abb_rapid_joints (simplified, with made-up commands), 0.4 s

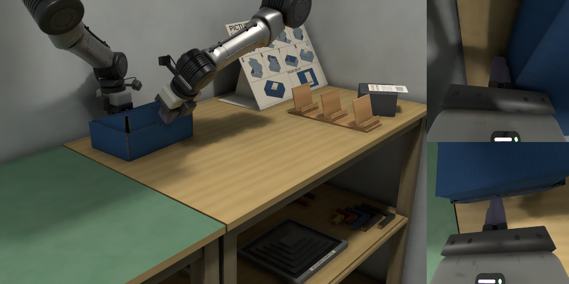R joints 12 33 -93 107 -30 -74 96, 233 -96 103, 64 6 -77, 9 -100 0, 0. L joints 39 -9 -88 38 48 -59 -27, 429 -68 34, -1 -1 -100, -100 -10 1, 0. Torso joints 671. Base. Camera -703 603 488, 68 -63 -37, -68 -73 -2
T_ROB_R: MoveAbsJ [12.4,32.8,-92.5,107.0,-30.1,-73.7,95.6], v10, fine, tool0;
T_ROB_R: g_MoveTo 0.0;
T_ROB_L: MoveAbsJ [39.0,-8.6,-88.4,37.9,48.3,-58.5,-26.6], v10, fine, tool0;
T_ROB_L: g_MoveTo 0.0;
Set_torso [670.7];
Set_base [0.0,0.0,0.0];

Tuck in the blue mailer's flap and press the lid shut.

T_ROB_R: MoveAbsJ [16.8,34.2,-90.2,115.0,-23.6,-78.1,89.7], v200, fine, tool0;
T_ROB_R: g_MoveTo 3.3;
T_ROB_L: MoveAbsJ [38.5,-8.9,-89.0,37.4,47.3,-57.7,-25.8], v10, fine, tool0;
Set_base [0.0,0.2,0.0];
